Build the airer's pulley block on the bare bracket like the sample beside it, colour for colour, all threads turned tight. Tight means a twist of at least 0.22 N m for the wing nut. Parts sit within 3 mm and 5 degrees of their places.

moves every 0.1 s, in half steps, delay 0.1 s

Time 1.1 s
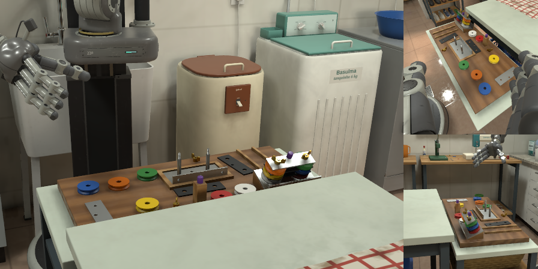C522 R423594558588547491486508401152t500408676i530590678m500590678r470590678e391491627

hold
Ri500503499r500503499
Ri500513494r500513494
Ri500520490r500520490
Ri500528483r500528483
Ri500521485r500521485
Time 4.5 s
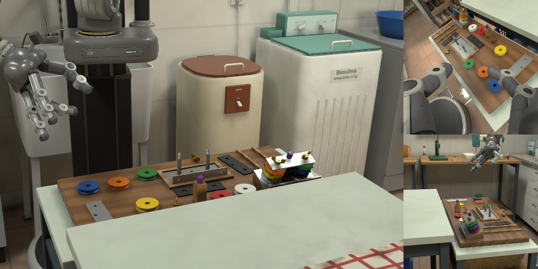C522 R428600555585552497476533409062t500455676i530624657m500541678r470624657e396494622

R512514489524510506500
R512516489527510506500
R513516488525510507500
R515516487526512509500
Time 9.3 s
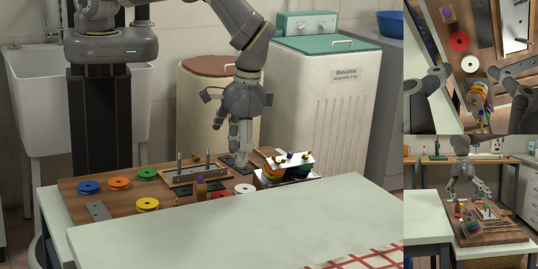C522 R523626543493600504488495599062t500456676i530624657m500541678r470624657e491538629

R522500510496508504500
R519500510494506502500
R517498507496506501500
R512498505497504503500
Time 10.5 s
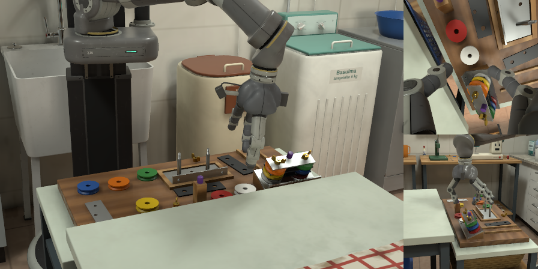C522 R530627545489599499494500600062t500456676i530624657m500541678r470624657e495540633

R499538499499474508500
R497540500498472510500
R499536501497472508500
R499528501498480507500
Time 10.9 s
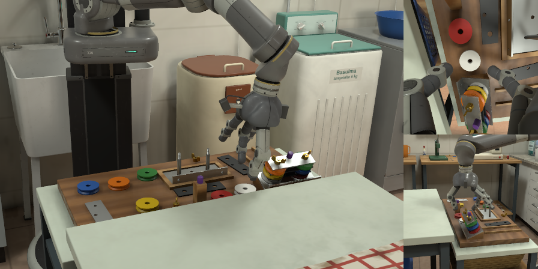C522 R529635545483598496474500597062t500456676i530624657m500541678r470624657e497545634

R499518499498488504500
R499508499499494501500
hold
hold
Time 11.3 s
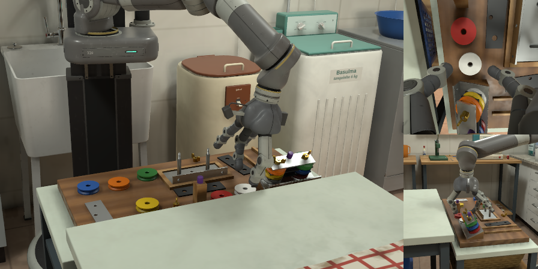C522 R529638545481598493466500594062t500456676i530624657m500541678r470624657e498547635

R500500500
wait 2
R500502500
R500514500
R497526500
R497536500
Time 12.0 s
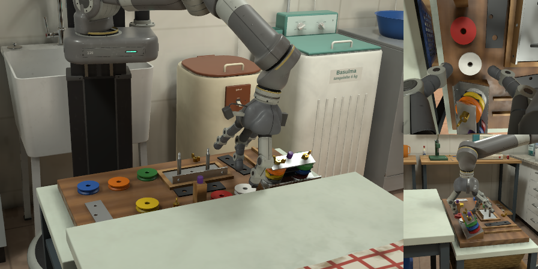C522 R529639545481598493466500594062t500456676i530624657m500541678r470624657e498548635

R499536499t500504500m500496500
R500530500t500505500m500495500
R500520500t500505500
R500508500t500505500m500495500
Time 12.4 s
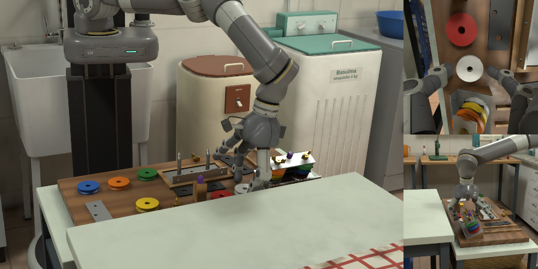C522 R529647545481598493466500594057t500458676i530624657m500539678r470624657e498552634

R500502500t500502500m500498500
Rt500507499i500496503m500489498r500496503
Rt500513497i500493506m500481495r500493506
Rt500513497i500492506m500481495r500492506
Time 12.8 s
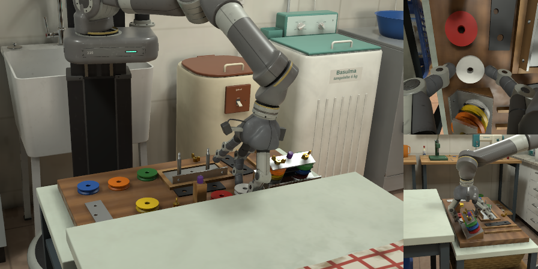C522 R529648545481598493466500594049t500462676i530623658m500534678r470623658e498553634

Ri500492506m500485497r500492506
R500498500t500509499i500492506m500489498r500492506
R500486500t500507499i500492505m500492499r500492505
R500468500t500505499i500492505m500493498r500492505
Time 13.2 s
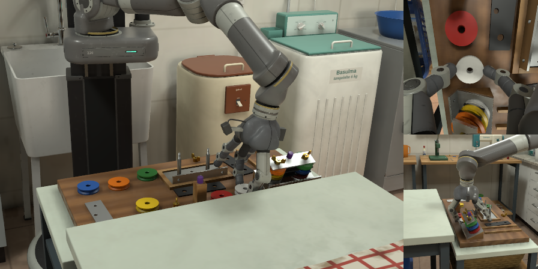C522 R529648545481598493466500594046t500463676i530614665m500532678r470614665e498553634

R499446501t500504499i500492505m500495499r500492505
R496430501500498500500t500505499i500496503m500493498r500496503
R487428506500490500500t500509498m500486496
R474438513501480501500t500515496i500497502m500478493r500497502
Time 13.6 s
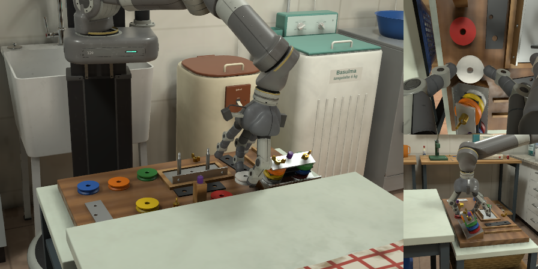C522 R529637545481598492466501594047t500463676i530605671m500533678r470605671e498546636

R459458520501468501500i500494503r500494503
R446478526500458500500t500516496i500493504m500478494r500493503
R431492534500448500500i500494503r500494503
R424498538499442501500i500496502r500496502
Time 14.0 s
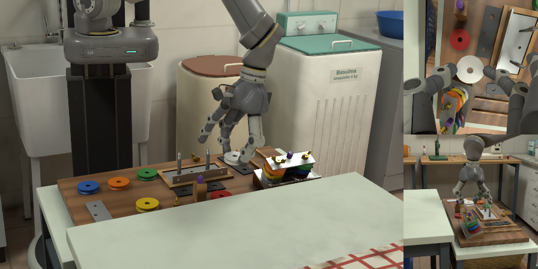C522 R520628549484598488444501583045t500464675i530600674m500532677r470600674e498529645

R420500539500442503500e461408529
R420502539501442501500
R424502535501444501500
R430500533501448501500i500498501r500498501
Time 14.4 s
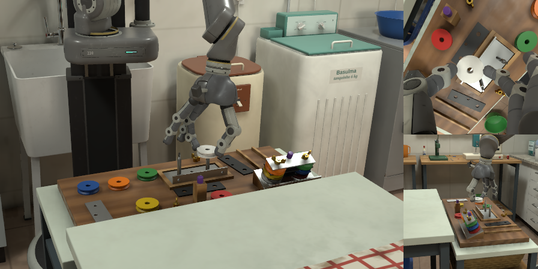C522 R503628557491598482413501550045t500464675i530596676m500532678r470596676e490508651

R443500529501458501500
R455500521501468501500
R469500514500476500500
R481500509500486500500
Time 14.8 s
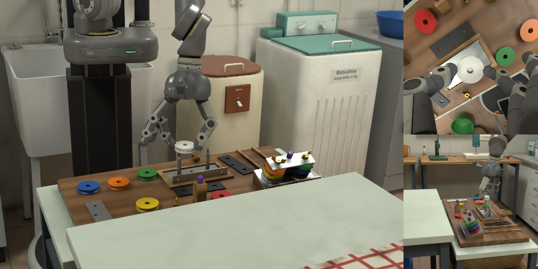C522 R490628563497598479402500518045t500464675i530595676m500532678r470595676e478495651

R488500505501494501500
hold
hold
hold
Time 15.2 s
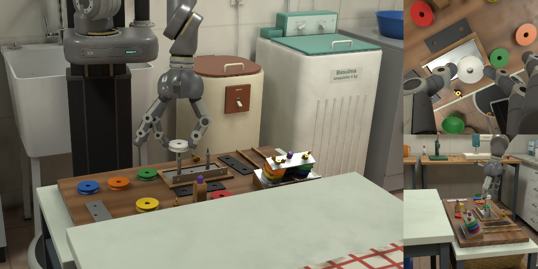C522 R488628565498598479401500511045t500464675i530595676m500532678r470595676e475493650

R501502499499500499500
R501506499497498500500
R500514500
R500522500
